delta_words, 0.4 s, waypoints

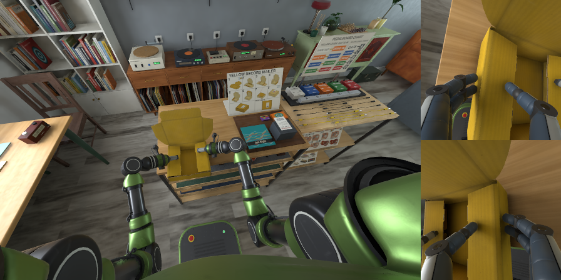R -32 709 430, -44 83 34, 90 40 19, 44, tips 0 -32 146, 12 28 147, -12 30 147. L -223 711 373, 18 86 47, 93 -30 20, 47, tips 0 33 146, 12 -31 146, -12 -30 147. Base. Head -10 54. Camera 774, 0 81 59, 100 0 0

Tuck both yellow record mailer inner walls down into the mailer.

R right 3 up 2 away 1 tipnear 3 tipleft 11 close 3t500500500i500499500m500496500 L right 3 down 11 away 1 tipnear 3 tipleft 15 close 2t500499500i500500500m500502500 B500500500
